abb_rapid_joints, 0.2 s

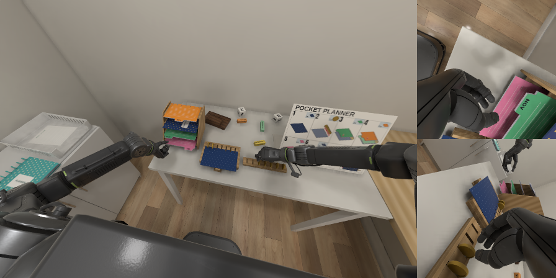R joints 91 39 -142 84 -158 -21 -153, 531 -170 860, 36 12 -93, -3 99 11, 9, tips 12 29 105, 20 50 105, 5 50 105, -9 34 56, -18 33 50. L joints 5 62 -28 112 47 -51 -165, 495 308 900, 88 -32 -35, 33 -13 94, 14, tips 13 -26 104, 20 -53 105, 5 -53 105, -9 -34 55, -18 -33 50. Torso joints 802. Base. Camera 128 16 1467, 61 13 -78, 20 -98 0
T_ROB_R: MoveAbsJ [90.5,38.8,-141.7,83.9,-158.0,-21.0,-153.4], vmax, fine, tool0;
T_ROB_R: g_MoveTo 8.5;
T_ROB_R: Set_thumb [12.2,28.9,104.5];
T_ROB_R: Set_index [20.2,49.8,105.0];
T_ROB_R: Set_middle [5.4,50.2,105.1];
T_ROB_R: Set_ring [-8.6,33.5,55.7];
T_ROB_R: Set_little [-18.0,32.9,49.8];
T_ROB_L: MoveAbsJ [5.4,61.5,-27.6,111.6,47.3,-51.3,-164.8], vmax, fine, tool0;
T_ROB_L: g_MoveTo 14.1;
T_ROB_L: Set_thumb [12.7,-26.0,104.5];
T_ROB_L: Set_index [19.8,-52.8,105.3];
T_ROB_L: Set_middle [5.2,-52.6,105.3];
T_ROB_L: Set_ring [-8.7,-33.8,55.4];
T_ROB_L: Set_little [-18.2,-33.1,50.0];
Set_torso [802.3];
Set_base [0.0,0.0,0.0];

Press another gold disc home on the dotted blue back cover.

T_ROB_R: MoveAbsJ [90.0,38.8,-141.5,83.6,-158.0,-21.0,-153.5], vmax, fine, tool0;
T_ROB_R: g_MoveTo 9.3;
T_ROB_R: Set_thumb [12.2,27.8,104.5];
T_ROB_R: Set_index [19.9,50.2,105.0];
T_ROB_R: Set_middle [5.4,50.3,105.1];
T_ROB_R: Set_ring [-8.6,33.4,55.7];
T_ROB_R: Set_little [-17.9,33.0,49.4];
T_ROB_L: g_MoveTo 13.9;
T_ROB_L: Set_thumb [12.7,-26.4,104.5];
T_ROB_L: Set_index [19.8,-51.9,105.5];
T_ROB_L: Set_middle [5.2,-53.0,105.3];
T_ROB_L: Set_ring [-8.8,-33.8,55.3];
T_ROB_L: Set_little [-18.0,-33.1,50.1];
Set_base [0.0,-0.1,0.0];
